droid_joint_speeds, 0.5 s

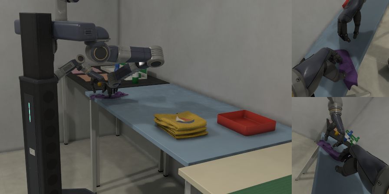R joints 27 82 -128 112 -17 -41 107, 419 53 48, 28 32 -91, 61 67 42, 20, tips 15 29 124, 21 64 125, 4 65 125, -13 65 122, -28 67 109. L joints 63 27 -59 103 58 -87 -46, 445 183 44, 5 -9 -99, -55 83 -10, 41, tips 15 -18 124, 21 -74 126, 4 -75 125, -13 -75 121, -28 -77 109. Torso joints 546. Base. Camera -1016 -1417 564, 75 61 -25, 64 -77 2

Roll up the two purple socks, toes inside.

[0.00, 0.00, 0.00, 0.00, 0.00, 0.00, 0.00, 0.79, 0.000, 0.000, 0.000, 0.000, 0.000, 0.000, 0.000, 0.000, 0.000, 0.000, 0.000, 0.000, 0.000, 0.000, 0.000, 0.39, -0.18, 0.09, -0.02, 0.22, -0.20, -0.49, 0.57, 0.000, 0.000, 0.000, 0.000, 0.000, 0.000, 0.000, 0.000, 0.000, 0.000, 0.000, 0.000, 0.000, 0.000, 0.000, 0.000, 0.000, 0.000, 0.000]
